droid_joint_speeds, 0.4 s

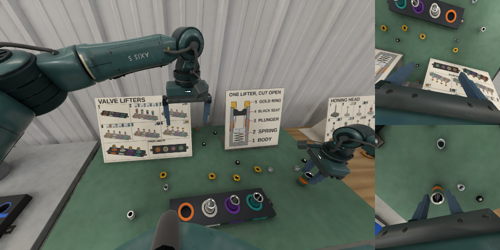R joints 84 98 -99 107 -93 75 -60, 317 -509 59, 0 1 -100, 94 -34 0, 40. L joints 107 4 -87 77 -74 97 -106, 446 -49 273, 0 0 -100, 0 100 0, 110. Torso joints 420. Base. Head -7 38. Camera 115 -10 511, 78 -10 -62, -12 -99 0

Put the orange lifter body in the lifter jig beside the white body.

[-0.01, -0.01, -0.01, -0.01, -0.01, -0.02, 0.00, 1.00, 0.00, 0.00, 0.00, 0.00, 0.00, 0.00, 0.00, 0.00, 0.000, 0.000, 0.000, 0.000, 0.00, 0.00]
